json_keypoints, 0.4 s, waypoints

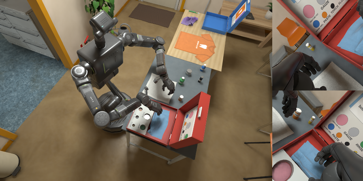R 495 20 862, 1 1 -100, 85 52 1, 41, tips 15 19 124, 21 74 125, 4 75 125, -13 76 122, -27 77 109. L 476 234 849, 1 0 -100, -100 2 -1, 38, tips 15 -20 124, 21 -74 125, 4 -74 125, -12 -75 122, -27 -77 109. Base. Camera 657 -475 1949, -30 43 -85, 78 62 3
{"right": {"points": [494.4, 19.1, 981.8, 469.1, 4.2, 861.5, 521.1, 35.9, 862.1], "thumb": [15.2, 18.8, 124.2], "index": [21.1, 74.3, 125.3], "middle": [4.2, 75.2, 125.1], "ring": [-12.7, 75.5, 122.0], "little": [-27.5, 76.9, 109.2]}, "left": {"points": [475.5, 234.1, 969.2, 447.0, 234.2, 849.1, 505.4, 233.1, 849.4], "thumb": [14.7, -20.2, 124.3], "index": [21.2, -73.6, 125.4], "middle": [3.9, -73.7, 125.1], "ring": [-12.5, -75.3, 121.6], "little": [-27.4, -76.9, 109.1]}, "base": [0.0, 0.0, 0.000]}

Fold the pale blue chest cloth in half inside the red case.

{"right": {"points": [544.4, -53.4, 959.4, 519.7, -68.7, 839.2, 569.8, -36.4, 839.6], "thumb": [15.2, 19.7, 124.2], "index": [21.1, 74.0, 125.3], "middle": [4.1, 73.4, 124.6], "ring": [-12.7, 75.4, 122.0], "little": [-27.5, 77.5, 109.4]}, "left": {"points": [497.1, 139.8, 958.5, 467.7, 139.9, 838.4, 527.3, 139.9, 838.6], "thumb": [14.6, -19.7, 124.4], "index": [21.1, -74.0, 125.4], "middle": [3.9, -73.4, 125.1], "ring": [-12.5, -75.1, 121.6], "little": [-27.5, -77.2, 108.8]}, "base": [-0.1, 0.0, 0.000]}
